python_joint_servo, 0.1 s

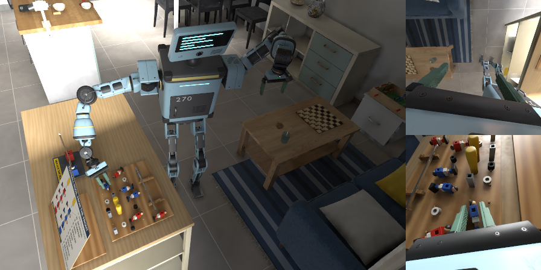R joints 76 86 -107 83 -4 24 -107, 416 -548 37, 62 37 -69, 51 -86 0, 29. L joints 14 132 25 105 137 -97 28, 334 366 513, 0 0 -100, 0 -100 0, 110. Torso joints 488. Base. Camera 1423 -359 1403, -67 23 -71, 25 97 8
right.servo_j([1.333, 1.496, -1.876, 1.456, -0.064, 0.427, -1.866])
right.gripper.move(0.029)
left.servo_j([0.247, 2.309, 0.429, 1.834, 2.396, -1.689, 0.485])
left.gripper.move(0.110)
torso.move(0.488)
base.move(0.000, 0.000, 0.000)

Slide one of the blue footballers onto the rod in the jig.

right.servo_j([1.318, 1.485, -1.873, 1.444, -0.035, 0.426, -1.893])
